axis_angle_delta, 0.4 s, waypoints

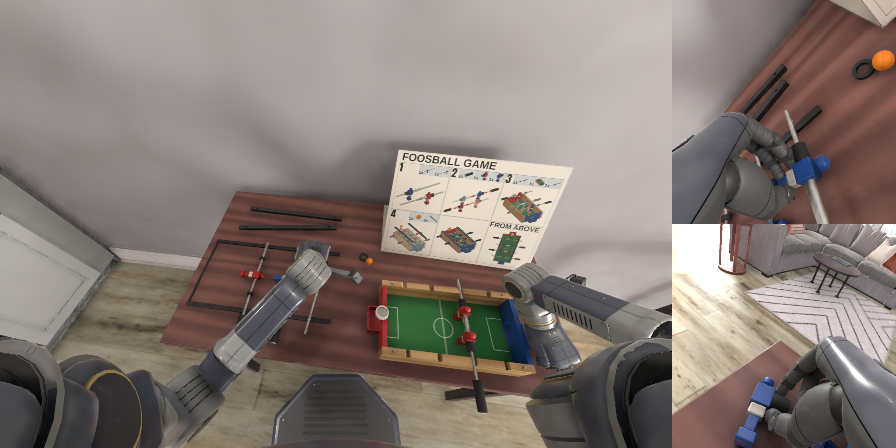R 223 -528 17, -2 -36 -93, -96 -24 12, 6, tips 16 30 124, 17 58 125, 6 44 71, -9 40 62, -20 38 55. L 445 57 48, 3 17 -99, -99 13 0, 6, tips 9 -34 124, 25 -55 125, 5 -55 123, -10 -42 57, -21 -38 54. Base. Head 0 53. Camera 107 -1 701, 60 0 -80, 0 -100 0

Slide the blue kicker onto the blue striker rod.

right position: 0.0 0.0 2.4; rotation: -0.45 0.79 -0.42 0.2; gripper: 0.0; thumb: 0.0 0.7 -0.2; index: 0.1 -0.9 -0.3; middle: 0.0 0.0 0.0; ring: 0.0 0.0 0.0; little: 0.0 0.0 0.1
left position: 0.0 0.0 0.0; gripper: 0.0; thumb: 1.3 -3.8 -1.8; index: -0.5 1.7 -0.7; middle: 0.0 1.3 -0.6; ring: 0.0 0.0 0.0; little: 0.0 0.0 0.0
base: 0.0 0.0 0.0
